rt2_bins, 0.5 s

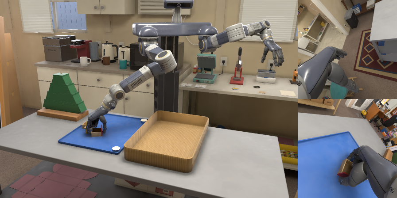R 354 -590 29, 0 0 -100, -17 -98 0, 40, tips 15 9 124, 15 84 125, 7 44 74, -10 40 65, -22 39 58. L 366 472 336, 0 0 -100, -100 0 0, 96, tips 15 12 123, 21 -106 124, 4 -106 125, -13 -107 122, -28 -104 102. Base. Camera 1631 -737 629, -90 31 -32, 32 95 0

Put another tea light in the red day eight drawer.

0 163 140 157 124 117 102 186 128 135 128 129 119 128 128 128 128 128 128 128 128 128 128 128 128 128 128 128 128 0 128 128 128 128 128 128 128 128 128 128 128 128 128 128 128 128 128 128
